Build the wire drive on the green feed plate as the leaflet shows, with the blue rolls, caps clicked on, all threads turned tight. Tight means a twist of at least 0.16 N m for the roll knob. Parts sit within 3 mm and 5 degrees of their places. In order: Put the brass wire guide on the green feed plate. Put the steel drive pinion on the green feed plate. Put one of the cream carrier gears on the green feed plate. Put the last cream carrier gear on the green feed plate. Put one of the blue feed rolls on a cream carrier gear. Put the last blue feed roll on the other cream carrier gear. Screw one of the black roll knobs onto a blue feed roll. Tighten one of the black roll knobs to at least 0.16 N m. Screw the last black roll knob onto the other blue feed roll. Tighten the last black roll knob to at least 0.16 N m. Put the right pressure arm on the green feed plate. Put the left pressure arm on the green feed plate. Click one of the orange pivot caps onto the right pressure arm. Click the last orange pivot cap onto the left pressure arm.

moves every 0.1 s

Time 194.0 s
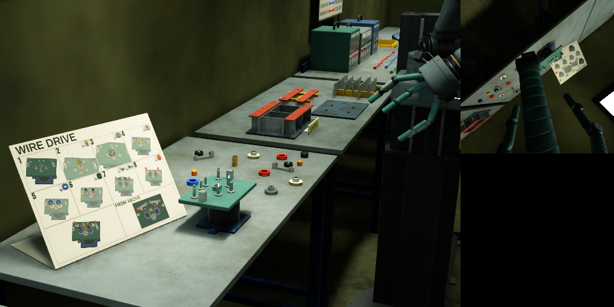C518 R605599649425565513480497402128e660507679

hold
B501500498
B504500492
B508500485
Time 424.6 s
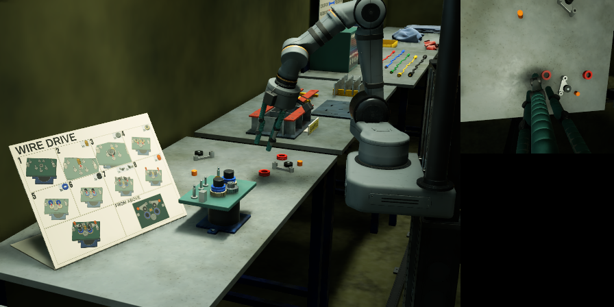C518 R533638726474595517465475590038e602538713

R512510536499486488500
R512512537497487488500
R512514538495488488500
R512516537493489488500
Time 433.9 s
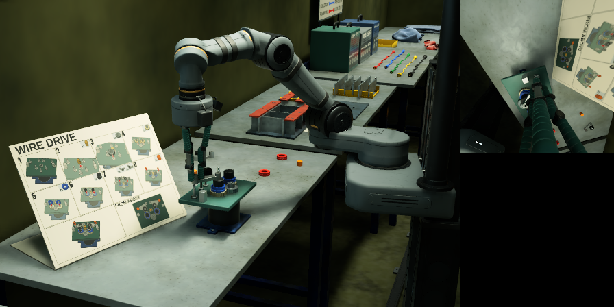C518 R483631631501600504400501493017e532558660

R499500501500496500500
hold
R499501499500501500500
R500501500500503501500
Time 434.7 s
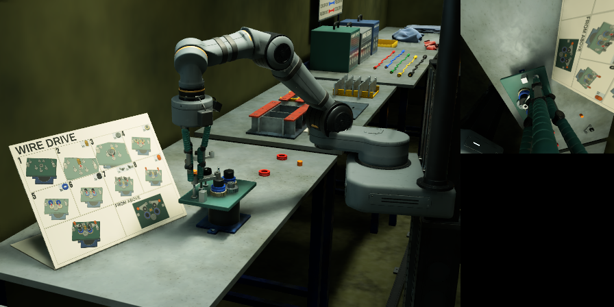C518 R483631631501600502400501493017e532558662

R501504499498500501500
hold
R501504500
hold
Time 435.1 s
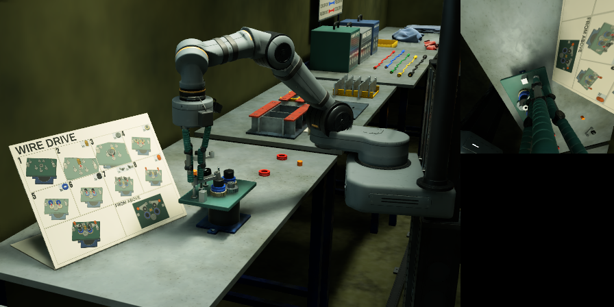C518 R483632631500600500400500493017e533558663

R501504500
hold
R501505500
hold
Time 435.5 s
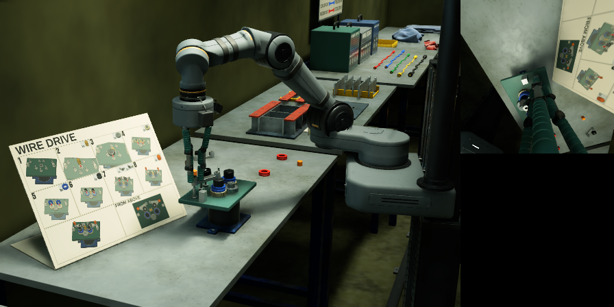C518 R483632631500600500400500494017e533558663

R500500500
hold
hold
R500500500
hold
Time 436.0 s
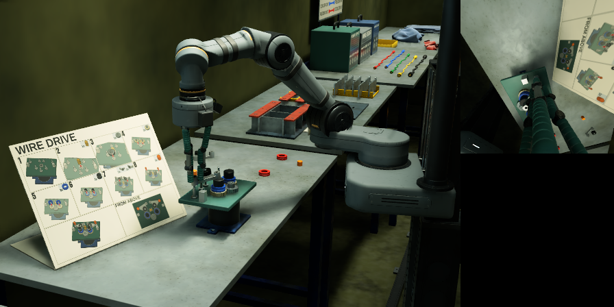C518 R483632631500600500400500493017e533558663

R500500500500500501500
R500501500501502506500
R501502500502504511500
R501503500501503509500
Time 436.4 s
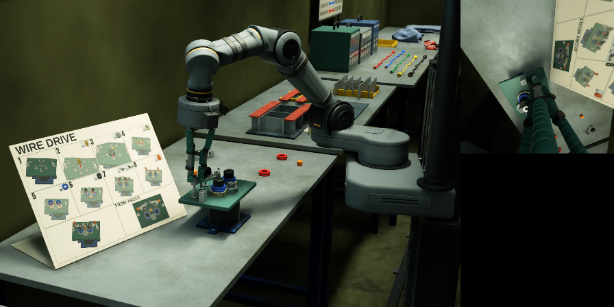C518 R483632631490599502401490497018e537556664

R501503500500501504500
hold
R499500500500500500500
hold
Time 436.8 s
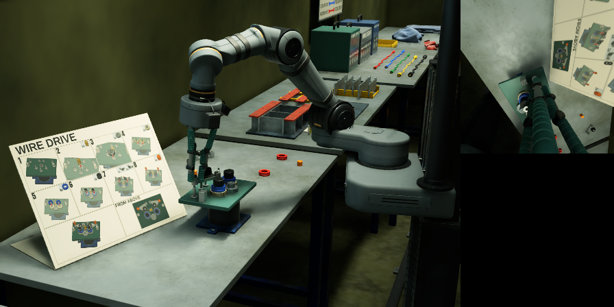C518 R483632631490599502401490497018e538555664

R499501500
hold
hold
hold
R499501500500496500500
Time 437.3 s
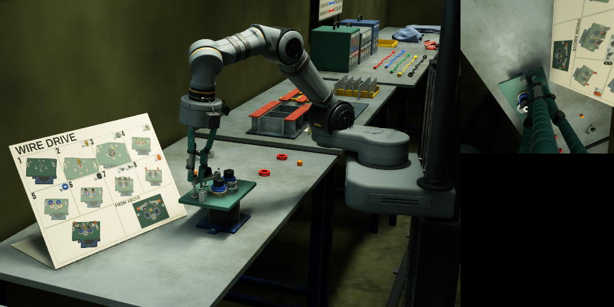C518 R483632631489599502401489497018e538555664

R499501500500490500500
R499501501500486501500
R500501501501486501500
R500502500501489500500
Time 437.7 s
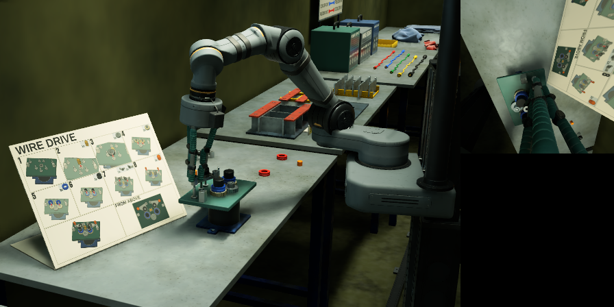C518 R483632631489599501403489480018e539555665

hold
R499503500
hold
hold
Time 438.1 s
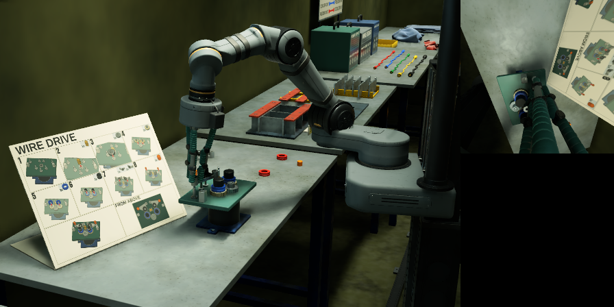C518 R483632631490599501404490475018e538555665

R499501500
R499500500499500501500
R500500500
R500500500499499501500
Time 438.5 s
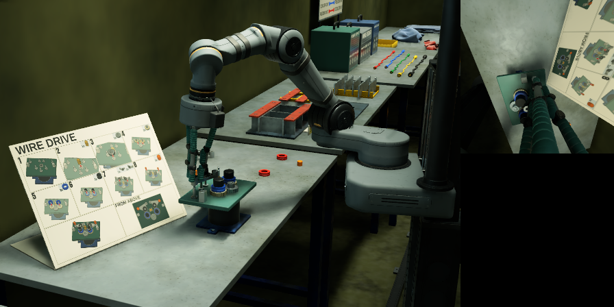C518 R483632631489599500404490475018e539555665

R500500501
hold
R499500501500501500500
R498499500500502500500
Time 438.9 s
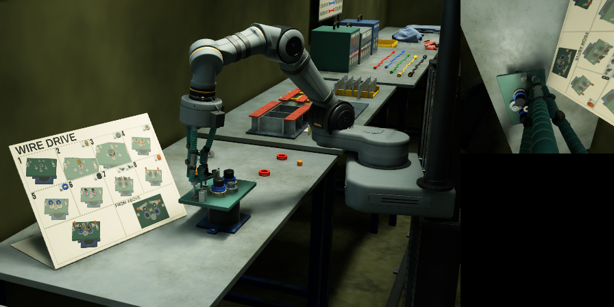C518 R483632631489599500404490476018e539555666

R498500499500503500500
R499500498500503501500
R501500497500502501500
R502500498500500500500
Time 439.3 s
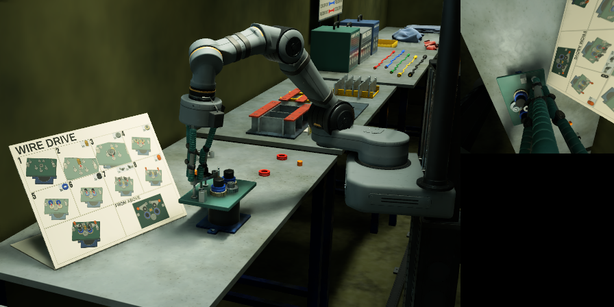C518 R483631631489599501403489478018e539555665

R502500500500497500500
R501500502500496500500
R500500503500495500500
R498500501500496500500
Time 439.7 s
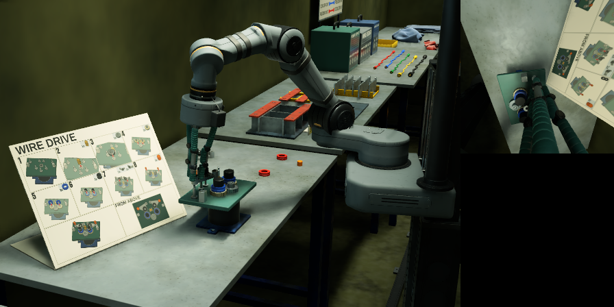C518 R483631631489599500404489472017e539554666

R497500500
R498500498500501500500
R500500498500504500500
R502500498500505500500
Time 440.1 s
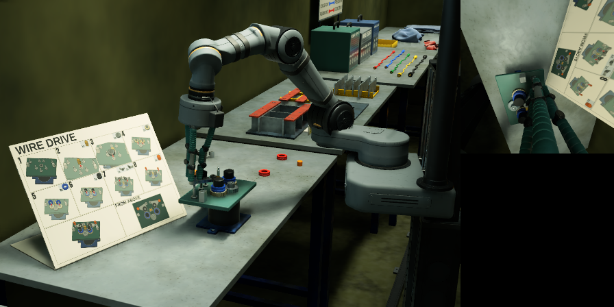C518 R482631631489599501404490474017e538555665

R503500498499506500500
hold
R502499499
R501500499500500500500
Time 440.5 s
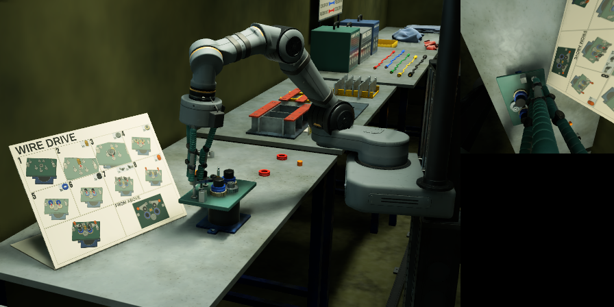C518 R483631631489599500403489478017e539554665

R501502499499498500500
R500503500499497500500
R500503501498498500500
R500504501498500500500
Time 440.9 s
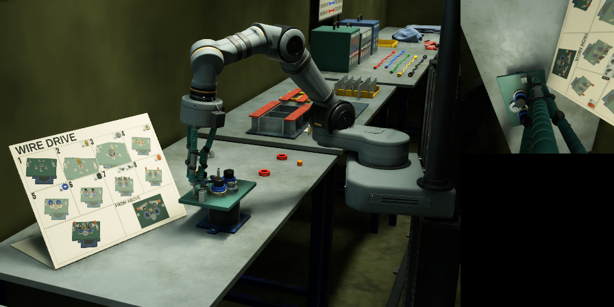C518 R483632631488599498404488476017e539554667

R500505501498500500500
R500506501499500500500
hold
R499500500
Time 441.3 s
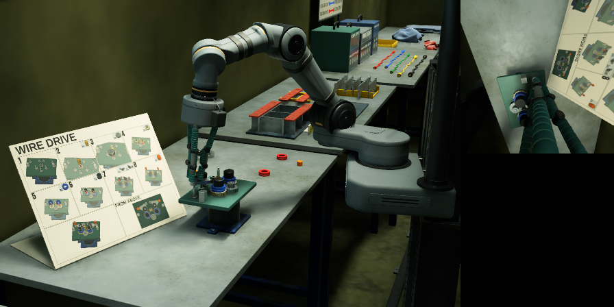C518 R483632631487599496404487476017e540554668

hold
hold
hold
hold
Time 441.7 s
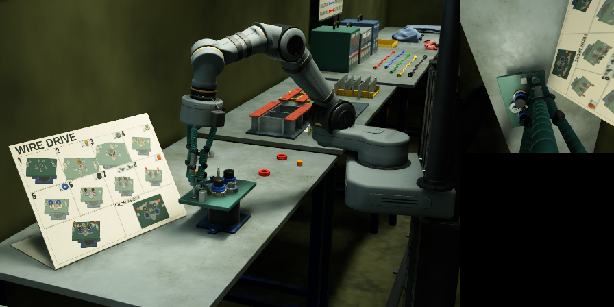C518 R483632631488599496404487476017e540554668

R500491500
R500482501500501500500
R502481504499507500500
R504487507499514499500
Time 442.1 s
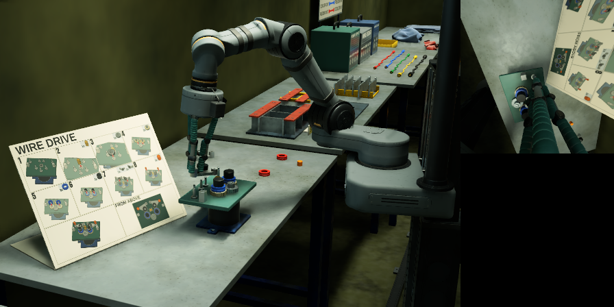C518 R483626632488599496402487483017e541552668

R504492510499517498500
R504495510498518498500
R504497510498519499500
R504498509499519499500
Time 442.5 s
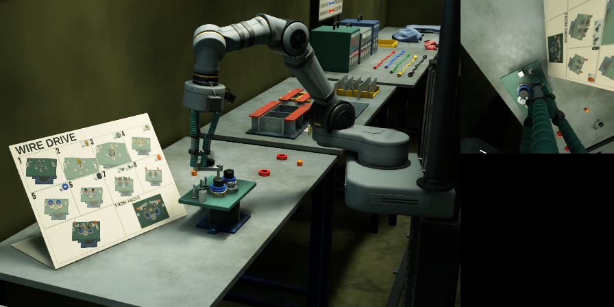C518 R485624637489599496401489511017e543551671

R504498508499519498500
R504499508499519498500
R503499508499518499500
R503499508498518499500
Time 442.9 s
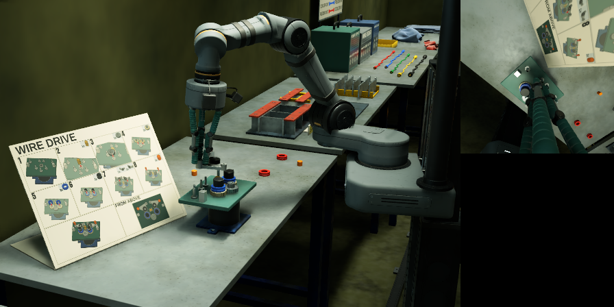C518 R486623640490599497407492535017e544550673

R503499508498518498500
R503499507499518498500
R503499507499519499500
R504499507499519499500
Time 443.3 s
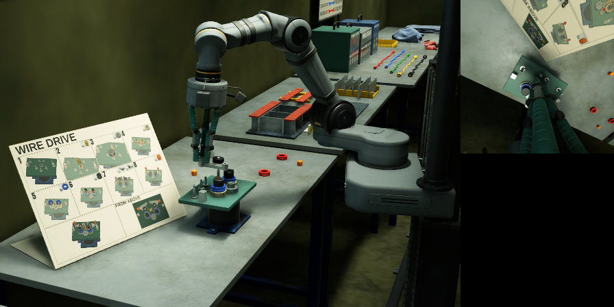C518 R488623643492600497422495562017e545549675

R504499507499519499500
R503500507499519499500
R502500506499518498500
R503500506499518498500
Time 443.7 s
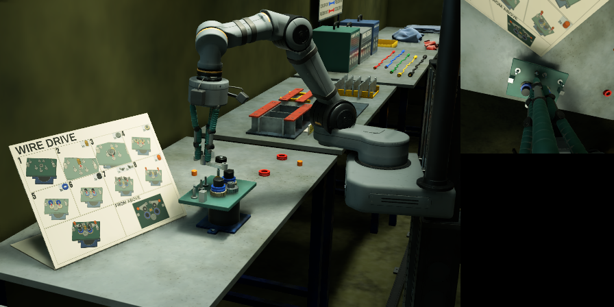C518 R489623646493600498442498582017e545548677

R503500506499518499500
R503499507499519499500
R503499507499519499500e501502505
R503500507500519499500
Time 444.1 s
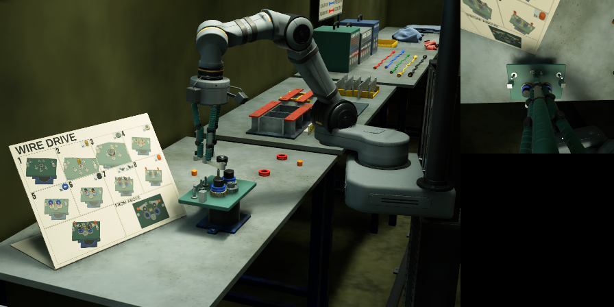C518 R490623649494600498468500595017e546548678

R503500507500518499500
R503500506499517499500
R501500504499511499500
hold
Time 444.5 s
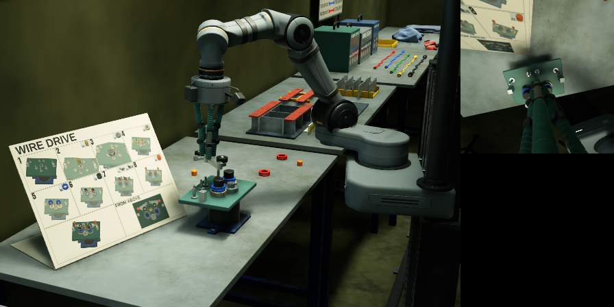C518 R491623651495600498487501599017e547548680

hold
hold
R502500502500508500500
R503500505500516499500
